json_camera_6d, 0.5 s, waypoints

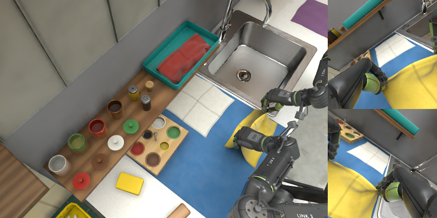R 435 2 1080, -14 49 86, -78 -59 21, 0, tips 14 38 124, 25 45 124, 5 49 126, -12 47 121, -28 49 109. L 316 125 1011, -3 36 93, 78 59 -20, 0, tips 15 -34 124, 21 -48 125, 5 -47 125, -12 -47 122, -28 -49 109. Base. Camera 1038, 0 -48 -88
{"right": {"position": [0.435, 0.002, 1.080], "rotation": [-0.607, 0.641, -0.469, -0.781, -0.588, 0.207], "gripper": 0.000, "thumb": [0.014, 0.038, 0.124], "index": [0.025, 0.045, 0.124], "middle": [0.005, 0.049, 0.126], "ring": [-0.012, 0.047, 0.121], "little": [-0.028, 0.049, 0.109]}, "left": {"position": [0.316, 0.125, 1.011], "rotation": [0.620, -0.727, 0.294, 0.784, 0.587, -0.202], "gripper": 0.000, "thumb": [0.015, -0.034, 0.124], "index": [0.021, -0.048, 0.125], "middle": [0.005, -0.047, 0.125], "ring": [-0.012, -0.047, 0.122], "little": [-0.028, -0.049, 0.109]}, "base": [0.000, 0.000, 0.000]}

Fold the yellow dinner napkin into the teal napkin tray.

{"right": {"position": [0.426, -0.029, 1.038], "rotation": [-0.605, 0.643, -0.470, -0.779, -0.600, 0.182], "gripper": 0.000, "thumb": [0.018, 0.064, 0.113], "index": [0.019, 0.035, 0.119], "middle": [0.005, 0.040, 0.121], "ring": [-0.012, 0.047, 0.121], "little": [-0.028, 0.050, 0.109]}, "left": {"position": [0.307, 0.094, 0.969], "rotation": [0.623, -0.724, 0.295, 0.781, 0.601, -0.173], "gripper": 0.000, "thumb": [0.018, -0.061, 0.113], "index": [0.019, -0.033, 0.118], "middle": [0.005, -0.041, 0.122], "ring": [-0.012, -0.046, 0.122], "little": [-0.028, -0.049, 0.109]}, "base": [0.000, 0.000, 0.000]}
